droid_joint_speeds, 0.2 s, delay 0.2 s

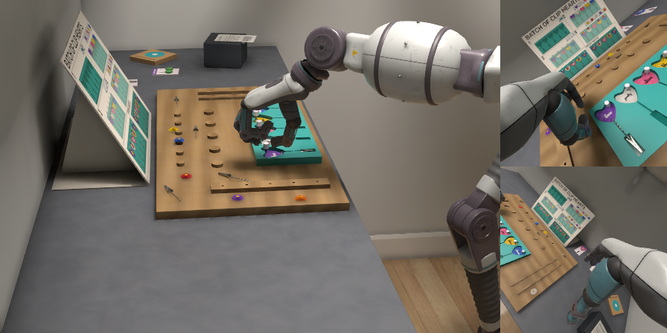R joints 26 143 -35 123 -22 7 153, 537 -546 284, 0 0 -100, 100 0 0, 119, tips 21 -14 152, 30 130 154, 6 130 155. L joints 94 37 -78 98 53 -53 31, 785 7 65, 3 -6 -100, -81 58 -6, 7, tips 24 -38 134, 26 -78 136, 9 -54 93. Torso joints 442. Camera 1542 1374 696, -43 -81 -40, -88 47 0

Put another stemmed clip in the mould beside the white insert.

[-0.01, 0.00, 0.00, 0.00, 0.00, -0.01, 0.00, 0.00, 0.000, 0.000, 0.000, 0.000, 0.000, 0.000, 0.000, 0.000, 0.000, -0.05, -0.39, 0.09, -0.31, -0.67, -0.95, 1.29, 0.93, 0.000, 0.000, 0.000, 0.000, 0.000, 0.000, 0.000, 0.000, 0.000, 0.003]
